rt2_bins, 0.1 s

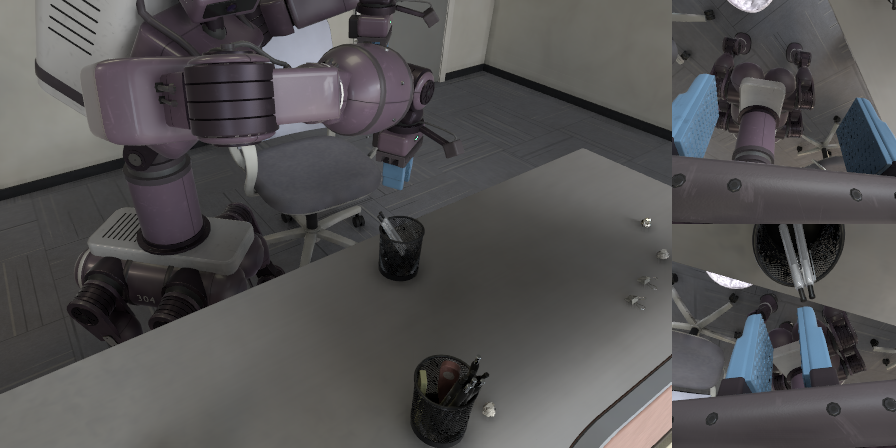R 636 -171 197, -3 0 -100, -27 -96 0, 23. L 565 -19 345, 0 0 -100, 0 -100 0, 94. Camera 687 -953 662, -17 79 -59, 98 20 0

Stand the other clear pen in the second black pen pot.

0 128 128 140 128 128 128 88 128 128 128 128 128 128 0
